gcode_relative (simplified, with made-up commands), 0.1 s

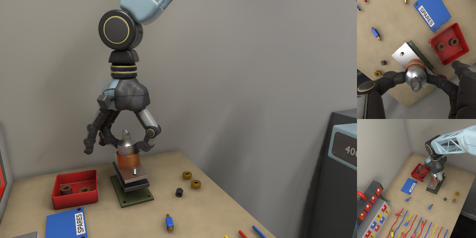R 633 -276 114, 1 1 -100, 82 -57 0, 38, tips 0 -33 159, 30 95 176, 0 28 160, -30 95 176. Camera 666 325 368, -25 -92 -29, -97 26 0

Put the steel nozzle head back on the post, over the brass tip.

G91 G1 X0.3 Y-0.2 Z-2.3 A0.0 B0.0 C0.0 S22.6
